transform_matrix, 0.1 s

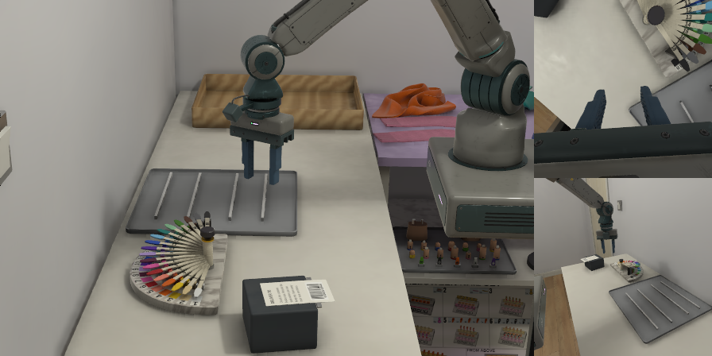R 526 247 190, 1 0 -100, 88 -48 1, 45. Base. Camera 433 1792 806, 5 -93 -37, -100 -5 0
matrix: 0.477 0.879 0.005 0.526 0.879 -0.477 -0.001 0.247 0.002 0.005 -1.000 0.190; gripper: 0.045
base: 0.000 0.000 0.000

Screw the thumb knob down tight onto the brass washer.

done
